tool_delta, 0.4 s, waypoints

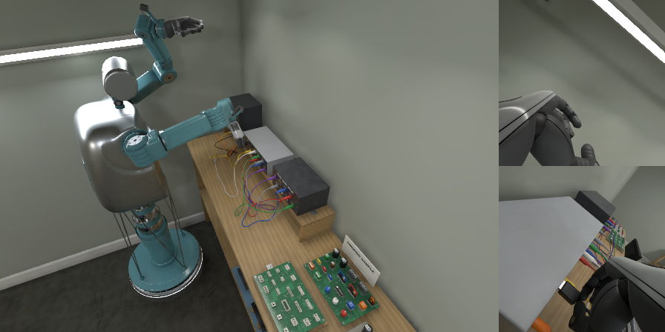R -77 769 1132, 5 99 10, 40 7 -92, 0, tips 17 37 107, 19 55 108, 6 43 74. L -203 198 1045, 67 17 -72, -74 13 -66, 18, tips 17 -24 107, 17 -70 108, 7 -43 74. Base. Camera 1743, -2 62 78, 100 4 0

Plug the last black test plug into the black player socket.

R500500500t501504498i501499499m500500500 L500500500t500500500i500500500m500500499 B500500500
